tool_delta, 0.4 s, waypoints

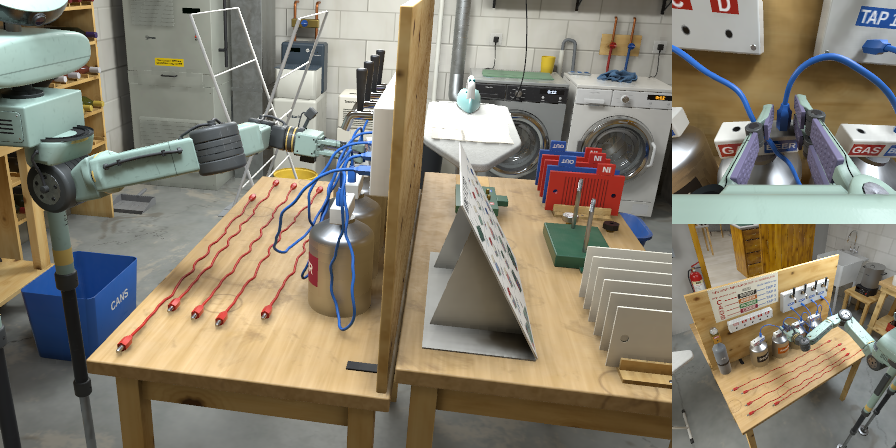R 64 402 1531, 98 11 -18, -18 -7 -98, 26. Base. Camera 1458, 1 36 93, 100 -3 0

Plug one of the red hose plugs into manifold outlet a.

R501501493500500500502 B500500500
